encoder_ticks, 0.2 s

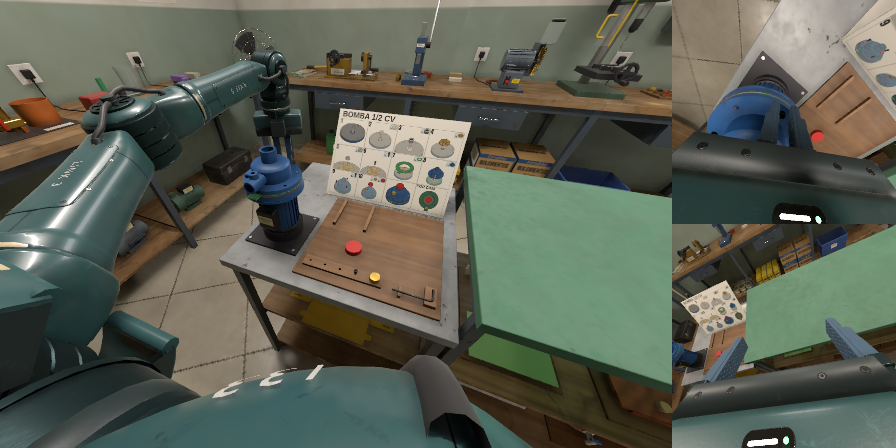R joints 104 120 -36 111 -63 93 10, 214 -502 483, 86 4 -50, -3 -99 -14, 110. L joints 98 37 -90 48 -88 98 38, 602 362 209, 0 -1 -100, 46 -89 1, 14. Torso joints 322. Base. Head 20 42. Camera 107 29 496, 69 26 -67, 35 -94 0
3231,3418,1634,3314,1327,3104,2163,110,3166,2470,1025,2592,1047,3163,2481,14,322,0,0,2048,2279,2531

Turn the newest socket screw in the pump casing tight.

3231,3418,1634,3314,1327,3104,2163,110,3165,2472,1027,2590,1046,3165,2646,0,322,0,0,2048,2278,2531
